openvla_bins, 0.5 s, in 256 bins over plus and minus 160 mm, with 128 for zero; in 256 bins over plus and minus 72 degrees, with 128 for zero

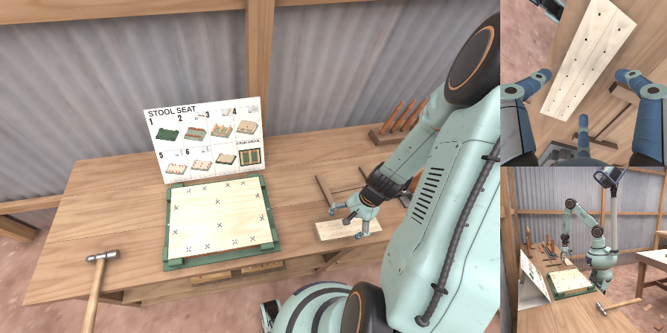R 348 182 758, 0 58 81, -16 -80 58, 105, tips 0 -61 147, 52 30 147, -52 30 147. Base. Head -10 54. Camera 1552, 0 -58 -81

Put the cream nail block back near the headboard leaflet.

127 142 148 128 128 128 189 128 128 128 128 128 128 128 128 128 128 128 128 128 128
